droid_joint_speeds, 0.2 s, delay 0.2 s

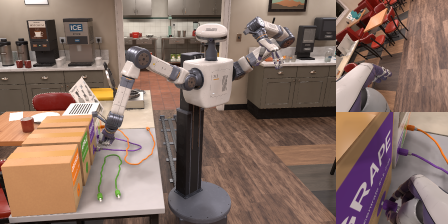R joints 1 121 -95 99 114 -33 -163, -67 -714 59, -10 -53 -84, -78 56 -26, 2, tips 13 39 122, 14 68 126, 6 45 62, -10 43 56, -22 41 51. L joints 134 30 -80 112 -79 100 -96, 397 54 473, 0 0 -100, -100 0 0, 96, tips 15 12 123, 21 -106 124, 4 -106 125, -13 -107 122, -28 -104 102. Torso joints 674. Base. Camera 1227 -1286 739, -73 59 -33, 63 78 0

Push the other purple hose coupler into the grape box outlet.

[0.03, -0.03, -0.02, -0.07, 0.03, -0.03, -0.06, 1.00, 0.000, 0.000, 0.000, 0.000, 0.000, 0.000, 0.000, 0.000, 0.000, 0.000, 0.000, 0.000, 0.000, 0.000, 0.000, 0.00, 0.00, 0.00, 0.00, 0.00, 0.00, 0.00, 0.00, 0.000, 0.000, 0.000, 0.000, 0.000, 0.000, 0.000, 0.000, 0.000, 0.000, 0.000, 0.000, 0.000, 0.000, 0.000, 0.000, 0.000, 0.000, 0.00]
